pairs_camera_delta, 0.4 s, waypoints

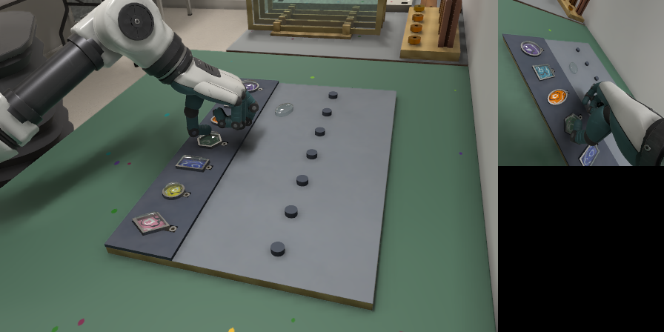R -40 -51 678, 8 81 59, 97 -18 13, 21, tips 17 21 106, 17 72 108, 7 44 74, -10 40 66, -22 39 59. Base. Camera 380, -8 -81 -59

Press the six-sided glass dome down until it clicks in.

position x=+1 y=+12 z=+8 rotation rx=-0.1 ry=+0.1 rz=-0.1 grip=-1 thumb thumb_x=+0 thumb_y=+0 thumb_z=+0 index index_x=+0 index_y=+0 index_z=+0 middle middle_x=+0 middle_y=+0 middle_z=+0 ring ring_x=+0 ring_y=+0 ring_z=+0 little little_x=+0 little_y=+0 little_z=+0
